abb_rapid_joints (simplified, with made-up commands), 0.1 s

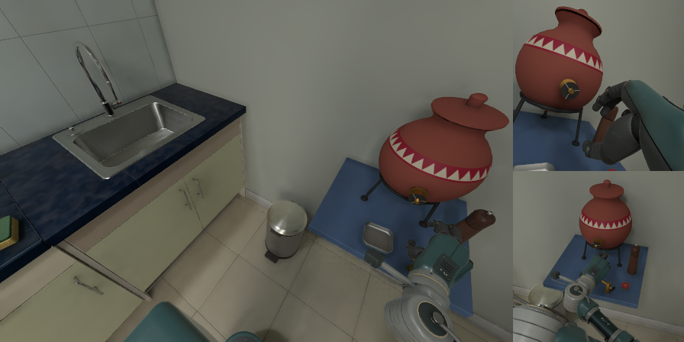R joints 19 50 -50 130 -39 -72 99, 533 -159 144, 79 4 -62, 59 -36 73, 46, tips 15 17 124, 24 77 126, 6 77 125, -10 40 66, -22 39 59. Torso joints 594. Base. Camera 119 42 597, 58 40 -71, 57 -82 0
MoveAbsJ [19.0,49.6,-50.2,129.6,-38.8,-72.3,99.1], v10, fine, tool0;
g_MoveTo 45.7;
Set_thumb [15.0,16.6,124.4];
Set_index [23.6,77.4,125.7];
Set_middle [6.0,77.2,124.9];
Set_ring [-9.9,39.9,66.0];
Set_little [-21.6,38.8,59.5];
Set_torso [594.0];
Set_base [0.0,0.0,0.0];

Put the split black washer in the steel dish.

MoveAbsJ [17.5,45.2,-51.9,125.7,-53.9,-71.4,105.7], v200, fine, tool0;
Set_thumb [15.0,16.7,124.4];
Set_ring [-9.9,39.8,66.0];
Set_little [-21.4,38.8,59.6];
